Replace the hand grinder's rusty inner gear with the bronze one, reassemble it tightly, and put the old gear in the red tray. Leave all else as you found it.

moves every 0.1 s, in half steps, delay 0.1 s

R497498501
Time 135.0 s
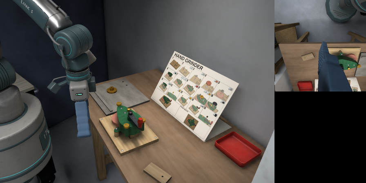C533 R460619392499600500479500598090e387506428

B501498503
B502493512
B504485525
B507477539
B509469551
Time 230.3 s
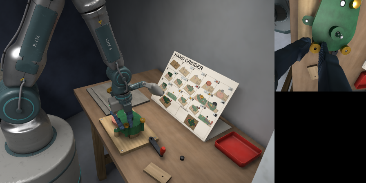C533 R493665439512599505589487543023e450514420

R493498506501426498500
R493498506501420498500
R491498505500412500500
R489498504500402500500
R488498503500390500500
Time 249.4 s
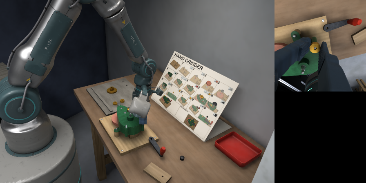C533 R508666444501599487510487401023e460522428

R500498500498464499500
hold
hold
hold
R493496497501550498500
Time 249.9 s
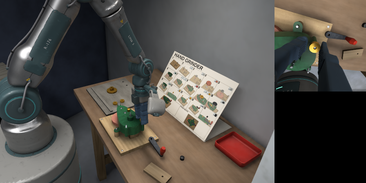C533 R509666444506599488546486412031e459522428

R486496492501600498500
R481498494500628500500
R481498498502628501500
R482498506502628501500
R482498507502628501500
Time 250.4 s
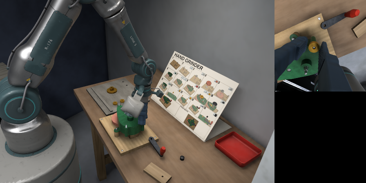C533 R506666443497599487472486405031e461523428

R482498512501630503500
R487498514502628501500
R493498517502628501500
R495498517502628501500
R499496517502628501500
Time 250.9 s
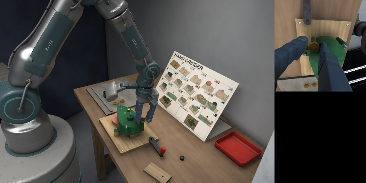C533 R504666446487599497402487485031e463523426

R504496517503628499500
R507498514503628499500
R510498513503628499500
R513496510503628499500
R513496506503628499500
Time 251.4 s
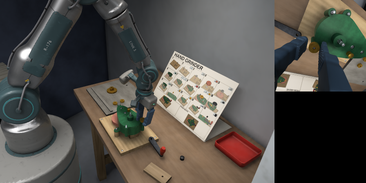C533 R505666450492599511444487582031e462522424

R513498501503626499500
R514498497501622498500
R513496495501614498500
R511496494501604498500
R508496492501598498500
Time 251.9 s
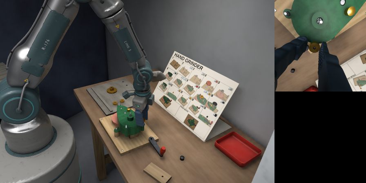C533 R509666450506599512546487588031e460520423

R507498490501596498500
R505498489501596498500
R501498487500596500500
R497498488500596500500
R495498487498592499480
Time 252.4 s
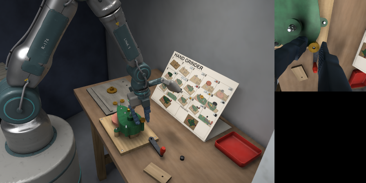C533 R511666448513599504596486524031e458520425

R495498491498562499500
R495498496498528499500
hold
R498498499500500500500
hold
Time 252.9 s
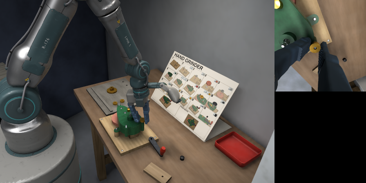C533 R511666446514599497597486480024e458520426

hold
R498498504500462500500
R499498508500426500500
R497498512500406500500
R495498511500404500500
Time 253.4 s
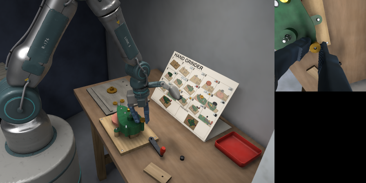C533 R511666447514599500599486504024e458520426

R493498510500404500500
R492498509500404500500
R491498507498402499500
R489498506498400499500
R485498504500392500500
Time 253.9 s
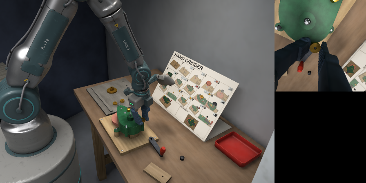C533 R510666450509599510563486576024e459520424

R484498502500382500500
R483498499500376500500
R482498497500372500500
R483498493500370500500
R485498489497370501500
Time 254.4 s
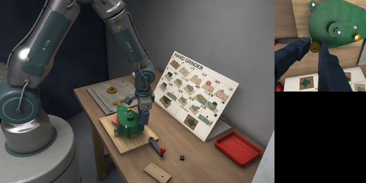C533 R506666450496599513468486594024e461521423

R488498488497372501500
R489498485498372499500
R494498484498372499500
R496498483498372499500
R500498485498372499500
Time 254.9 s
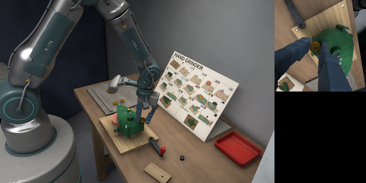C533 R504666448487599502402486512024e463523425

R503498484498372499500
R506498487498370499500
R509498489498372499500
R510498491498372499500
R513498495499372497500
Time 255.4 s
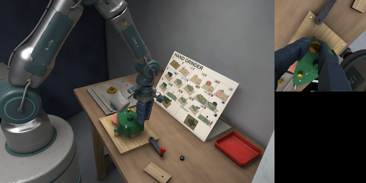C533 R506666444492599489447486416024e462523428

R513498499499372497500
R513498501499378497510
R508498501498416499507
hold
R499496502499494497500
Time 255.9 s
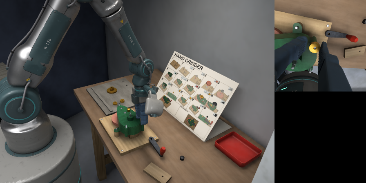C533 R509666444506599488544486411034e460522428

hold
hold
hold
R491498496502550501500
R484498491502600501500
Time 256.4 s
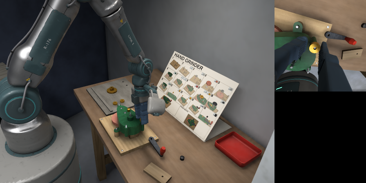C533 R509666444507599487546486412031e459521428

R481498494502630501500
R481498498500630500500
R482498506500628500500
R481498509502628501500
R484498513502628501500
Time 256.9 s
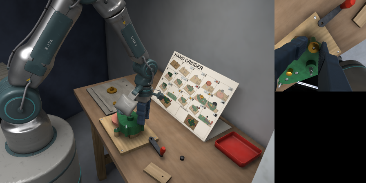C533 R506666444494599488451486414031e461523428

R487498514502628501500
R493498517502628501500
R495498517504628502500
R499496517504628502500
R502496516502628501500
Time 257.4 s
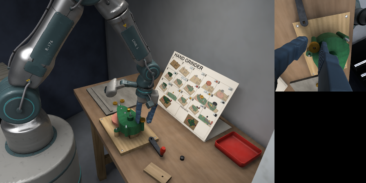C533 R503666447487599500401487507031e463523426

R507496514502628501500
R510498513503628499500
R514498508503628499500
R513496506501628498500
R514496502501626498500
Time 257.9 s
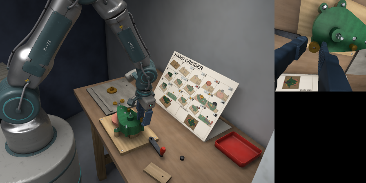C533 R506666451495599513464486592031e462522423

R513496499501622498500
R513498495501614498500
R511498494501604498500
R508496492501598498500
R505496489501596498500
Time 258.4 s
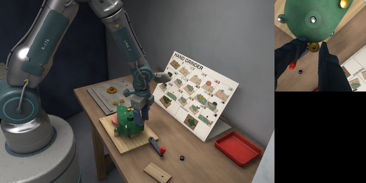C533 R510666450508599511560487579031e459520424

R504496486501596498500
R501498487501598498500
R498498488500598500500
R494498489500592500479
R495498491498560499500
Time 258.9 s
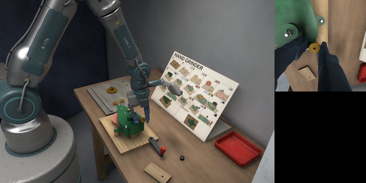C533 R511666447514599502599486507031e458520425

R496498494498526499500
R496498498
hold
hold
hold
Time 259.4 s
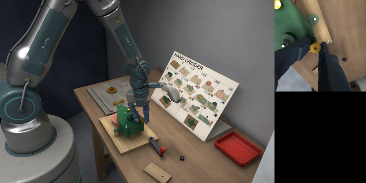C533 R511666446514599497597486480023e458520426

hold
R498498504500462500500
R499498508500424500500
R497498512500402500500
R495498511500402500500
R493498510501404498500
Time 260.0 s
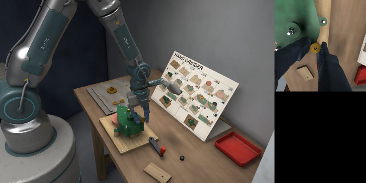C533 R511666448513599504595487530023e458520425

R492498508501404498500
R491498507499402497500
R489498506499398497500
R487498505500390500500
R484498502500382500500
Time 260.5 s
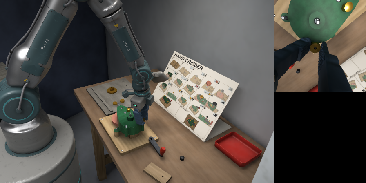C533 R509666450506599512539486591023e459520423

R483498499500376500500
R484498497500372500500
R483498493499372502500
R484498491497372501500
R488498488498372499500
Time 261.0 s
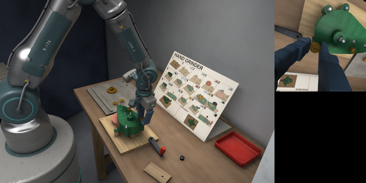C533 R505666450492599511438486577023e462522423

R490498487500370500500
R494498484499370502500
R496498483498370499500
R500498485498372499500
R502498486498372499500
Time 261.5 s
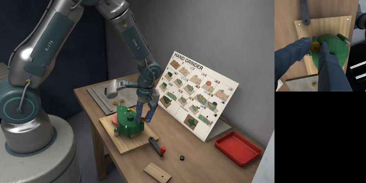C533 R504666446487599497404487476023e463523426

R506498487498372499500
R509498489496372498500
R510498491496372498500
R511498494498372499500
R512498498498372499500
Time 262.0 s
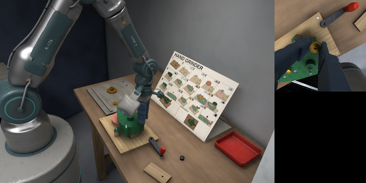C533 R507666444497599487480487403023e461523428

R513498501498380499510
R506498501498422499507
R502498501498468499500
hold
hold
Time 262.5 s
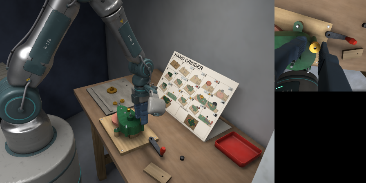C533 R509666444506599488546486412030e459522428

hold
hold
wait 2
R492498494501548498500
R486498492501598498500
R481498494500626500500
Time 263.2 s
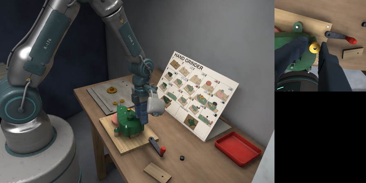C533 R509666444505599487537486408030e459522428

R480498500502626501500
R481498505502626501500
R482496507502626501500
R485498511501626503500
R487498514502626501500
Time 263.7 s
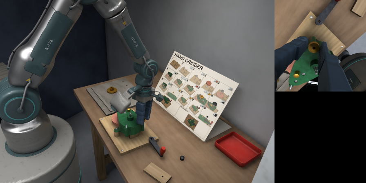C533 R505666444492599489435486426030e462523427

R491498516502626501500
R495496517502626501500
R499498517502624501500
R502498516503624499500
R507498514503626499500
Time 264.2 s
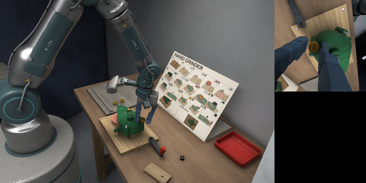C533 R503666448487599503404486525030e463523425

R508496512503626499500
R513496510503624499500
R512496507503624499500
R514498504503626499500
R513498499503624499500
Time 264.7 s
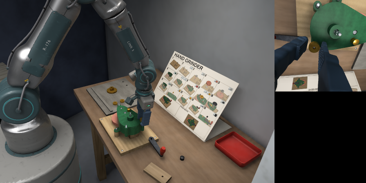C533 R507666451497599513478487597030e461521423

R513496495501618498500
R511496494501610498500
R509496493501604498500
R507498490500600500500
R506498487500598500500
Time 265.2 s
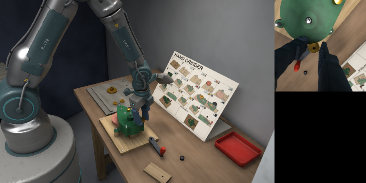C533 R510666450510599510570486570030e459520424

R504498486500596500500
R501498487499596497500
R497496486498600499500
R492496488500604500500
R490496487500598500480
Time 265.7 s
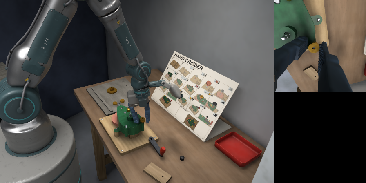C533 R511666447514599499599486493030e458520426

R492498492498564499500
R494498498498526499500
hold
R498498499
hold
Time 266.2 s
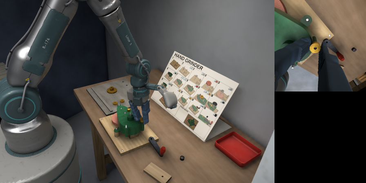C533 R510666445512599493585486450024e458520427

hold
R500498504500458500500
R501498509500416500500
R502498512500394500500
R499498513500398500500
R497498512500402500500
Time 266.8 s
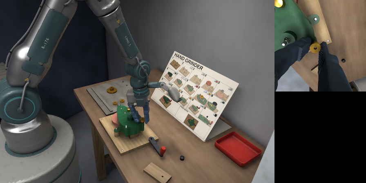C533 R511666447514599499599486493023e458520426

R493498510501406498500
R493498510501406498500
R492498509500404500500
R489498506500402500500
R487498505500400500500
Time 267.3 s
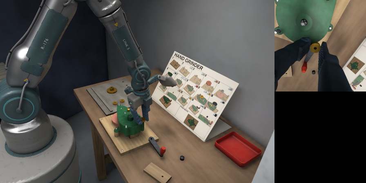C533 R510666449510599509572486569023e459520424

R485498504498390499500
R484498502498380499500
R483498499500374500500
R483498495500374500500
R483498493500374500500
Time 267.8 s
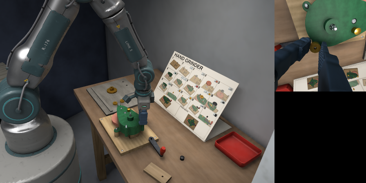C533 R507666451498599513483486598023e461521423

R485498489499374502500
R488498488497374501500
R491498485498374499500
R494498484498374499500
R496498483498374499500
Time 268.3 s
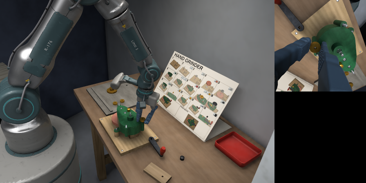C533 R504665448487599504405486529023e463523424

R500498485498374499500
R502498486498374499500
R506498487498374499500
R508498491498374499500
R509498493496374498500
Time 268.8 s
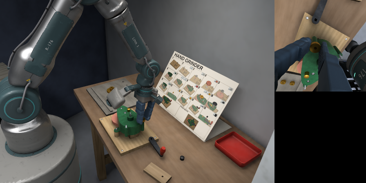C533 R505665445490599491432487428023e462523427

R512498497499376497500
R512498498499376497500
R513498501499380497500
R508494501499418497500
R502490501498464499500
